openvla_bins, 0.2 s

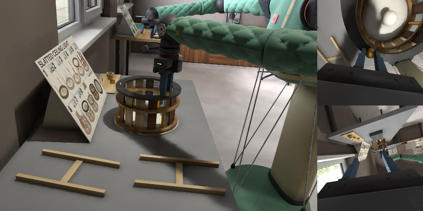R -64 -452 1704, -12 75 -65, 99 10 -6, 66. L 24 -50 947, -7 91 40, 52 -31 80, 25. Camera 1259, 8 -91 -41

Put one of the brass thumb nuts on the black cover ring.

128 128 128 128 128 128 154 128 127 128 127 132 130 0
